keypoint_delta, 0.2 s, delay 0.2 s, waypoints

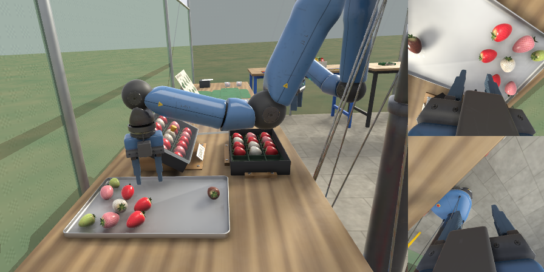R 432 331 1296, 0 100 0, 55 0 83, 71. L -165 344 657, 1 100 0, -98 1 -21, 45. Base. Camera 421, -2 34 94, 100 5 0

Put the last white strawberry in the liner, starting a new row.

R500500500501500499499500501 L431514457506500480490501520 B500500500
